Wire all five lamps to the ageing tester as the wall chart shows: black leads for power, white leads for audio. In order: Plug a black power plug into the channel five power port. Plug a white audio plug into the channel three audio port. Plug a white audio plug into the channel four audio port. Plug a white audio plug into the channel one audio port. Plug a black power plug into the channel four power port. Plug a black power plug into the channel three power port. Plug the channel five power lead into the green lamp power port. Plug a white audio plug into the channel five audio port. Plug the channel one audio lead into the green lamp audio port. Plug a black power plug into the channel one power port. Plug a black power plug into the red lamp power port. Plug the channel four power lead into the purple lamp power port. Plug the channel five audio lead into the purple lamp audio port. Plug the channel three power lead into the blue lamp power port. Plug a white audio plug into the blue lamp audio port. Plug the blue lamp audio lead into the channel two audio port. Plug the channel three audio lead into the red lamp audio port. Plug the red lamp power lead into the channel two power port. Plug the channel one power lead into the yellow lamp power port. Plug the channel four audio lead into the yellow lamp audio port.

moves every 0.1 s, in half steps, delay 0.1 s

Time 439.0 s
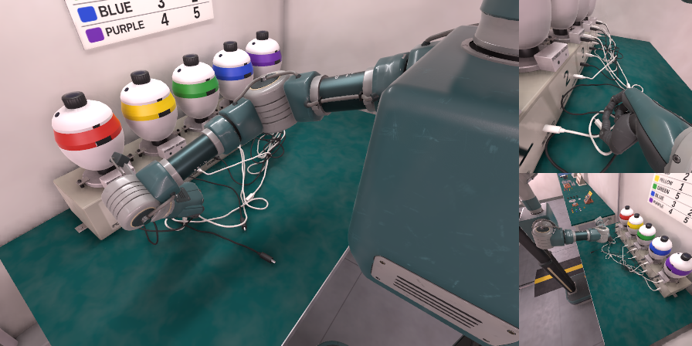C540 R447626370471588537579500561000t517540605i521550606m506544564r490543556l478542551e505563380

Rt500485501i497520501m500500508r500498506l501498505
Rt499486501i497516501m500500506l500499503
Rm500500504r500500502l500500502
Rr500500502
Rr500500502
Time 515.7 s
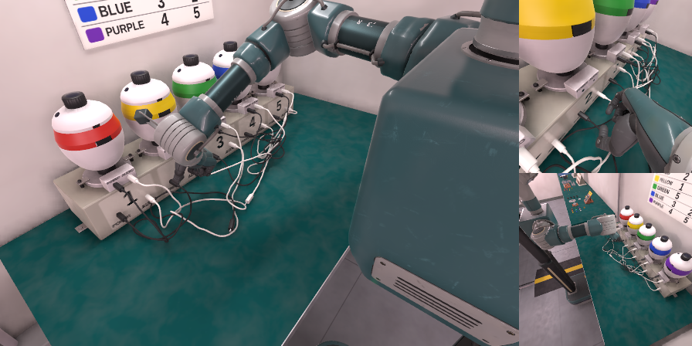C540 R448615388456590506537512592012t517528607i517566608m506543573r490541564l479538558e520531401

R531504485504424502500l500500501
R553508463504424502500r500499501e568480538
R554508457504424504500e580498541
R552508457502424504500e597526545
R552510459502424504500e613554546
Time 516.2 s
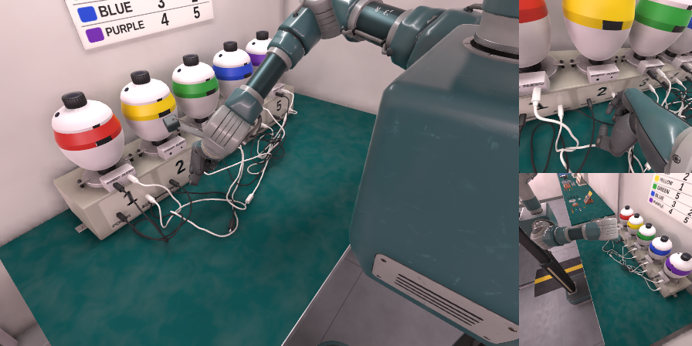C540 R454615385459590482473507596011t517528607i517566608m506543574r490540566l478538559e536527411

R551508461503424506500e614552538
R550512459501424506500e605550526
R550512457501426506500e594542515
R552516455501426506500e577532509
R554524455500430504500e555516505
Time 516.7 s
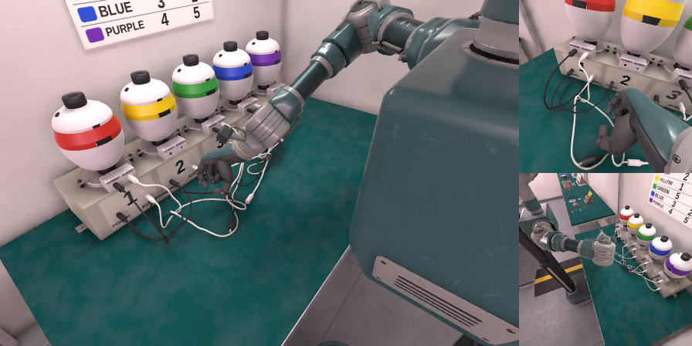C540 R467618374475589462420503560011t517528607i517566608m506543574r490540566l478538559e561538419

R550536457498434504500e524504502
R533544469498444504500e492492501
R518554482498456502500e464492497
R505550493498472502500
R502540498498484502500
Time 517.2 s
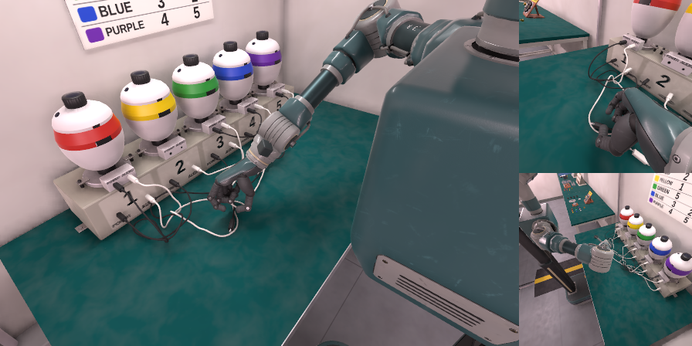C540 R478628366494589454401500512011t517528607i517566608m506543574r490540566l478538559e565540419

R502526498500494500500
hold
hold
hold
hold
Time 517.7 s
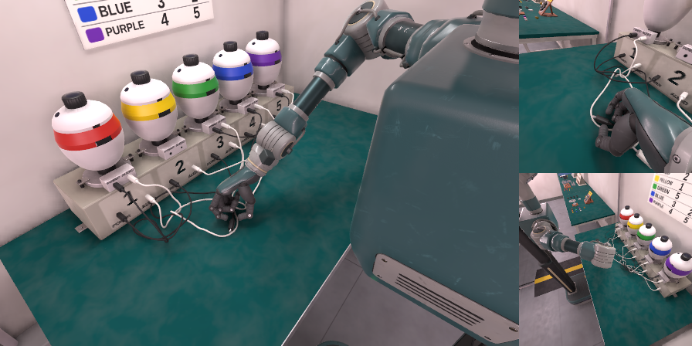C540 R478633366497588453400499505011t517528607i517566608m506543574r490540566l478538559e560540419

R497506494500506500500i500499499
R493512493500512498500
R493516495t500503499i500497499m500500499r500500499l501501500
R492512499500504500500t500501499i500499500m500501500r500501500
R486508499t500503499i500498499m500501499r500500499
